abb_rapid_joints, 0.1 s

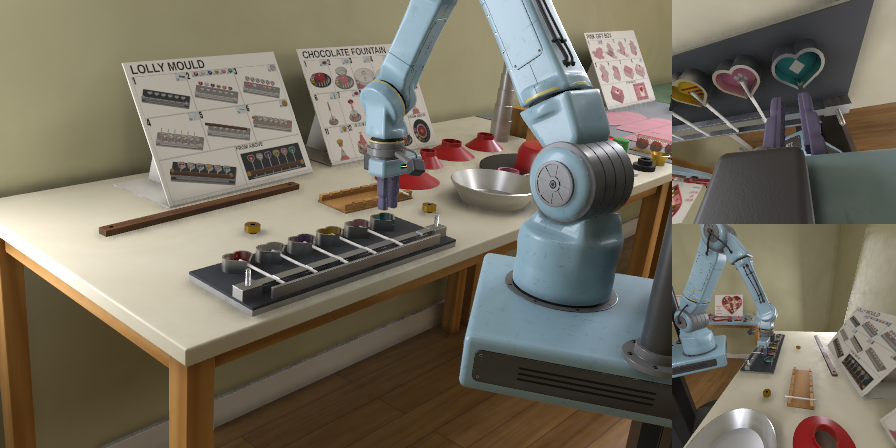R joints 39 32 7 126 -16 32 -3, 380 -213 852, -7 5 -100, -53 -85 0, 15. Torso joints 491. Base. Camera 145 1149 1303, 22 -91 -34, -96 -26 7
MoveAbsJ [39.1,31.5,6.8,126.5,-15.8,31.9,-2.5], vmax, fine, tool0;
g_MoveTo 15.0;
Set_torso [491.1];
Set_base [0.0,0.0,0.0];

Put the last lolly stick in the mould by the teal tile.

MoveAbsJ [45.0,34.6,7.1,118.4,-18.2,37.7,-9.4], vmax, fine, tool0;
Set_base [-0.1,-0.2,0.0];
